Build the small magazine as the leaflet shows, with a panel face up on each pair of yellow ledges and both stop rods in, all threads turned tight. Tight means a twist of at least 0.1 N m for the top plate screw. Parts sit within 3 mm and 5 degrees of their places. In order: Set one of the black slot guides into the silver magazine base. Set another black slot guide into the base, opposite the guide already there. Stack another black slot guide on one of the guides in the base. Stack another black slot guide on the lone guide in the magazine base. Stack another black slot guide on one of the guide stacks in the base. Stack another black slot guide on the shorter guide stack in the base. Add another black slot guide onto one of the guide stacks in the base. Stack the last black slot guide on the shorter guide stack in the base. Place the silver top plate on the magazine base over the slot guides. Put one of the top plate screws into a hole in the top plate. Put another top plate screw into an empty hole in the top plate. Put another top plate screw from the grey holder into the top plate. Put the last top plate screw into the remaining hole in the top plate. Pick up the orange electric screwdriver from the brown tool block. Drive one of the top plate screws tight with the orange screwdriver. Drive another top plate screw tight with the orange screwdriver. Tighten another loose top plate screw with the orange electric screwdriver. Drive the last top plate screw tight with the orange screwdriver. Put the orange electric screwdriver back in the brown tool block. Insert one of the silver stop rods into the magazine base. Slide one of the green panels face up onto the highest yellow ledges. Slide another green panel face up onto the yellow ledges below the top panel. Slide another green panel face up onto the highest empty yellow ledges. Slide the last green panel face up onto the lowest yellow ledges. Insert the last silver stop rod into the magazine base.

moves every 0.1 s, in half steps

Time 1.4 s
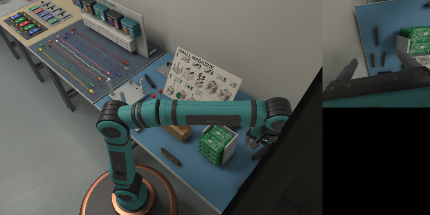C549 R578718375500600500422500562110

R498498499
B495501500
B482502500
B466504500
R493494496 B452505501
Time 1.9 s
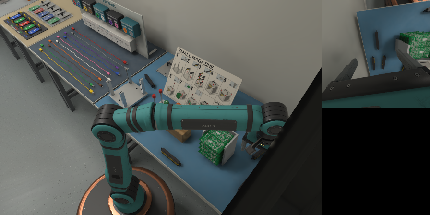C549 R572718368500600500422500562110

B446506501
B448506501
B457505500
B473503500
hold
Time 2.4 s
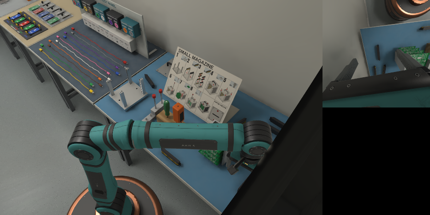C549 R556718353500600500422500562110

hold
hold
hold
hold
hold
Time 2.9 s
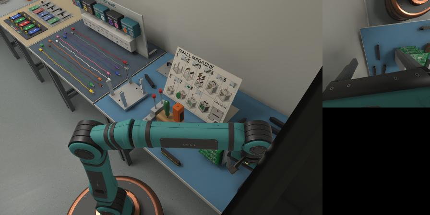C549 R557718354500600500422500562110

hold
R504506509
R514518521500502500500
R530542542500506500500
R545562562500508500492
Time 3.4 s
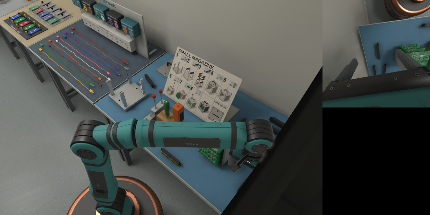C549 R560722358500600500423500564109

R559576582500510500500
R569580596500512500477
R575572602499516498500
R578566608501518498475
R581558609501518498500
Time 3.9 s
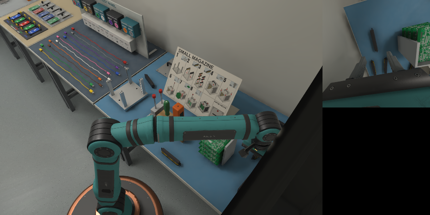C549 R576738379500600499430500571056

R583558610502518499482
R583560610502518499500
R581566609502518499500
R575574604501516498500
R571582597499514498500
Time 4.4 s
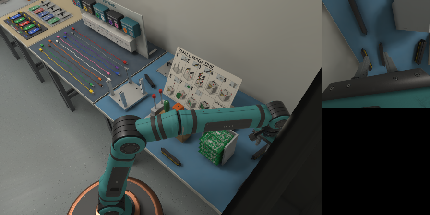C549 R593753401500600500440500580040

R559584582499510498500
R545582562
R526568537502504499500
R511550518
R502530506
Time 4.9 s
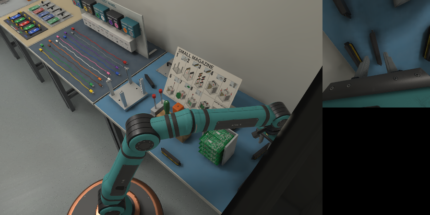C549 R601768412499600500443500582040

hold
hold
R498496499
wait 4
R496494499
hold
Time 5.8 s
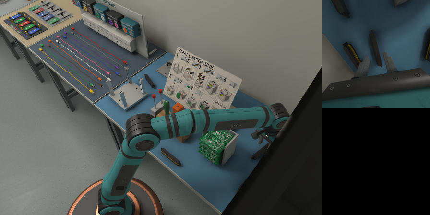C549 R601769412500600500443500582040

R496494499
hold
hold
R498510501
R498524501
R498544501499498498500
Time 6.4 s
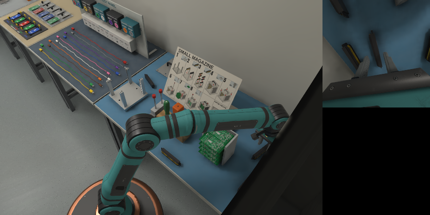C549 R601771412500600500443500582040

R498554501
R496552501
R498540501
R498522499500500500500
R498508499500500500460
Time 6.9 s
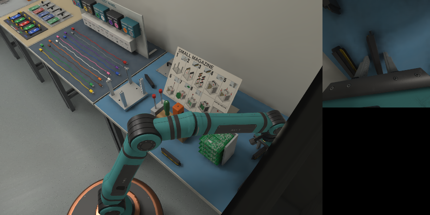C549 R601781412500600500442500582038

hold
hold
hold
R498494501
R498482501
R498460501
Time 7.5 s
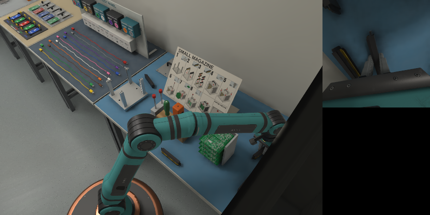C549 R601780412500600500442500582017

R498420501
R498384499
R496356499500498500500
R494344502
R486340508500496500500
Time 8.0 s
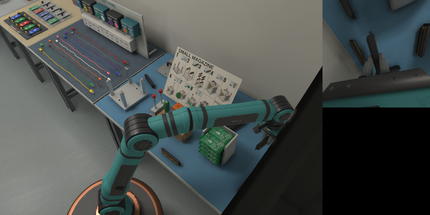C549 R601758412500600500442500581017

R470346518
R439366537500496500500
R411392555
R385426574
R371454582500498500500
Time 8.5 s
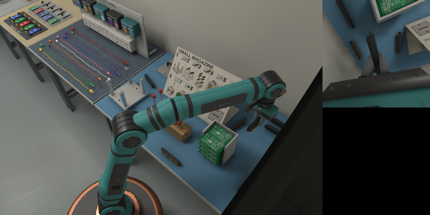C549 R586731422501600500440501580017

R365474585
R363482586501498502500
R363484586501498502500
R364482588
R364482588500498500500
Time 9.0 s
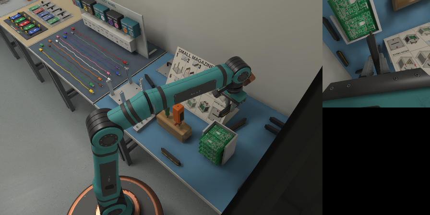C549 R558727440500600499439501579017

R362482588502498499500
R361484586
R361482586502498501500
R363482586
R364482588501498502500
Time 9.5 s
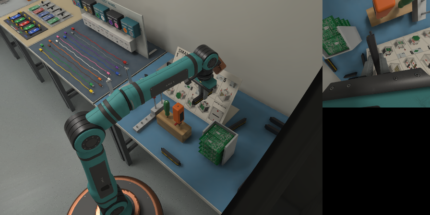C549 R532725457500600500438501578017

R364484588500498500500
R362484588
R362484588502498499500
R362484588502498501500
R364482588
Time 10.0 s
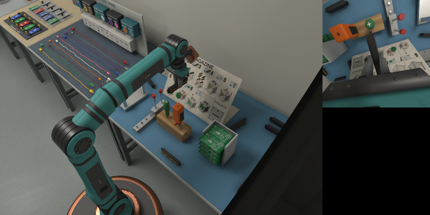C549 R501722477501600499437501577017

R364482588501498502500
R364484588501498502500
R364486588
R364492588501498502500
R364500588
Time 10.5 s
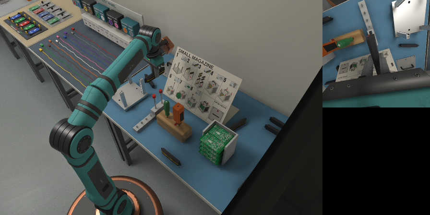C549 R476719493501600499436501576017

R364510588501498502500
R364522588502498501500
R368532587502498501500
R369542584
R371546584501498502500
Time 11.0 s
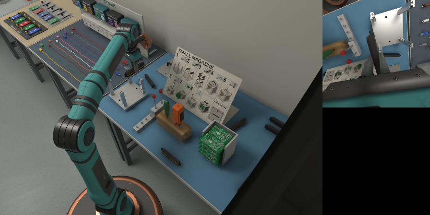C549 R445725513501600500434501575017

R371550584501498502500
R373550583
R382548577502498501500
R403546563
R431544543
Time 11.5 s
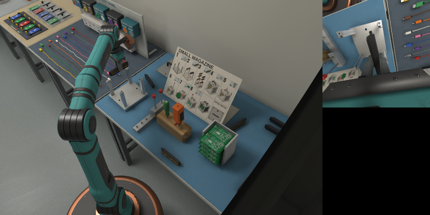C549 R421736529501600500433501574017

R461546525
R484542510500500500500
R494530502
R500514500
hold
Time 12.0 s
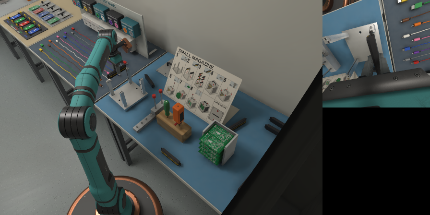C549 R417743532501600500433501574017

R501498498
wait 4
R503498495
hold
hold
hold
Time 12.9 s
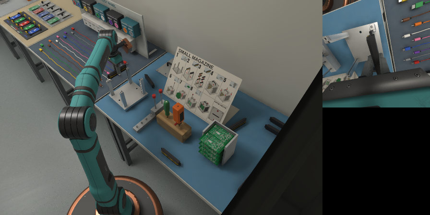C549 R418743531501600500433501574017

R501496498
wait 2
R499506498
R499518498502502499500
R499528498
R501536498
R501554498
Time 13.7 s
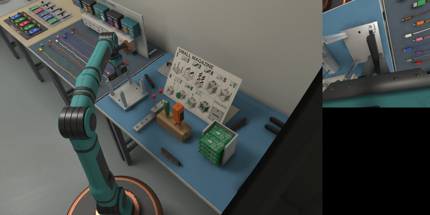C549 R418747532501600500434500575017

R501576498
R499596498
R499602498
R499596498
R499584498
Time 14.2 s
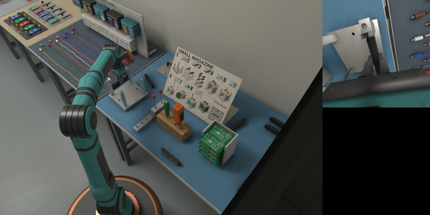C549 R418766532501600500434500575017

R499564498
R499544498
R499524498
hold
hold
hold
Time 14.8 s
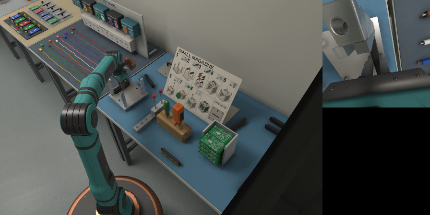C549 R418775532501600500434500575017

R499504498500500500513
hold
hold
hold
R501486496
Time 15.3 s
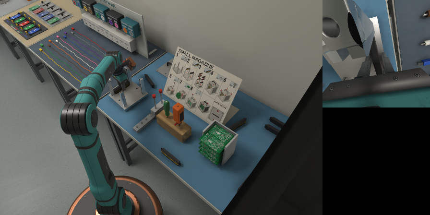C549 R418776532501600500434500575030

R501470498
R501440498
R499404498
R504382491502498499500
R509380481502496499500
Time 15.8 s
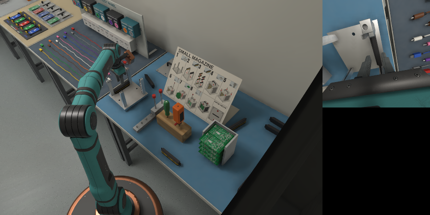C549 R418761531501600501433500575030

R526406456500488500500
R544442424500478500500
R561472393498466501500
R573490371500460500500
R579498361500456500500
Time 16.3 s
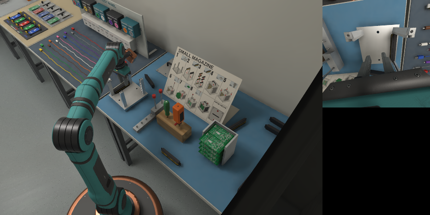C549 R429751513500600501420500560030

R581502359500452500500
R581506359498448499503
R581510359498442499500
R581512359498440499505
R581514359500436500500
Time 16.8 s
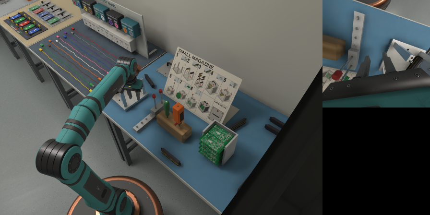C549 R446753484500600500403500524035

R581514359500436500500
R581516361499436498500
R581516361498436499504
R581516361498436499500
R581514359498438499500
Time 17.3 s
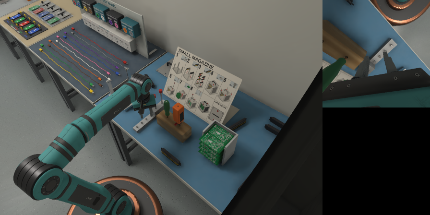C549 R462757455499600501403500478039

R581516359499440498500
R581516361498444499500
R580516363498450499500
R580516365498456499500
R577516368498460499500
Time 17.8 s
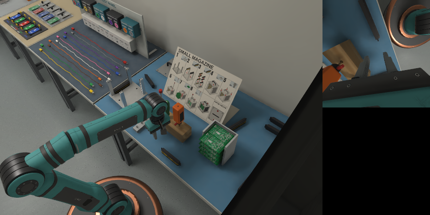C549 R479760426499600501418500443039

R569518378498464499500
R555524403498472499500
R538532432498482499500
R521538463498490499500
R510536485
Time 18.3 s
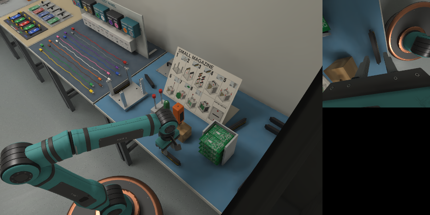C549 R488767410500600501429500430039

hold
hold
hold
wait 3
R498500501
hold
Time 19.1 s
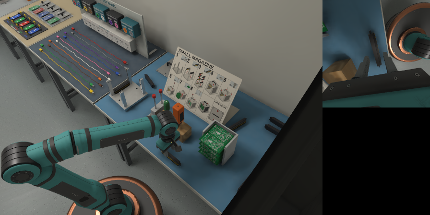C549 R488769410500600500429500430039

hold
hold
R498512499
R498526499
R498546499
R499554498
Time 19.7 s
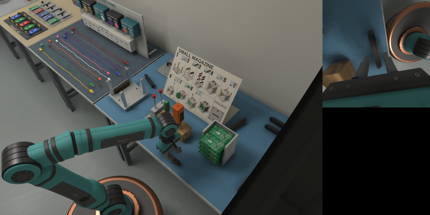C549 R488773410500600500429500430039

R500552500
R500542500
R498524499
R498510499500498500461
hold
